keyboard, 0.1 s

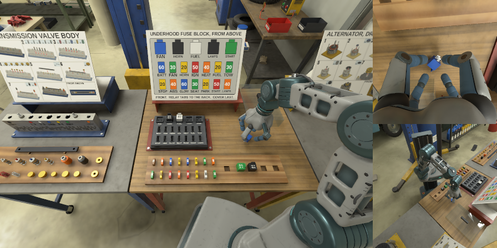R 292 621 392, 0 100 -1, -66 0 75, 52, tips 0 -36 158, 35 0 158, 0 36 158, -36 0 158. Base. Head 29 54. Camera 679, 0 81 58, 100 0 0

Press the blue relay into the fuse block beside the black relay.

> f8 x1
